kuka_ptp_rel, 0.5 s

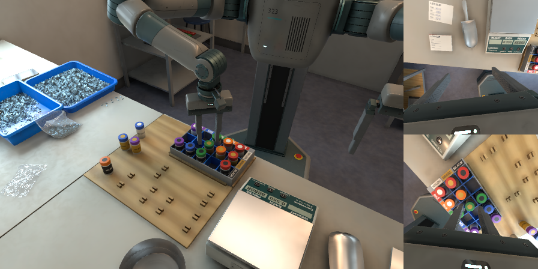R joints 102 34 -109 112 -85 75 45, 551 -142 89, 0 0 -100, 52 -86 0, 45. L joints 106 49 -93 98 -78 97 -130, 609 310 237, 0 0 -100, 0 -100 0, 128. Torso joints 598. Base. Camera 1166 76 689, -69 -27 -67, -36 93 0

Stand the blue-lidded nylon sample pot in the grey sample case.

R: PTP_REL {A1 2.80, A2 14.70, A3 -1.77, A4 1.89, A5 0.12, A6 2.57, A7 -12.77}
L: PTP_REL {A1 0.04, A2 -0.02, A3 0.02, A4 -0.12, A5 0.05, A6 0.07, A7 -0.09}
SET_torso({t1 -0.9})
